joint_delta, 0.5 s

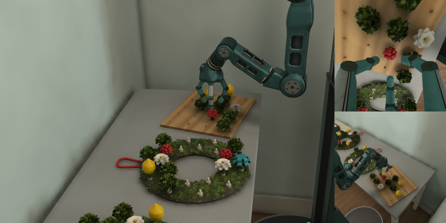R joints 13 -7 130 -13 -85 -163, 364 -92 950, 0 0 -100, -83 55 0, 55, tips 0 -36 152, 31 18 152, -31 18 152. Torso joints 775. Base. Camera 331 1445 1695, 12 -88 -45, -99 -10 -7

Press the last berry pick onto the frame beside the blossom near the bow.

R520503485504514491501t500500500i500500500m500500500 B500500500
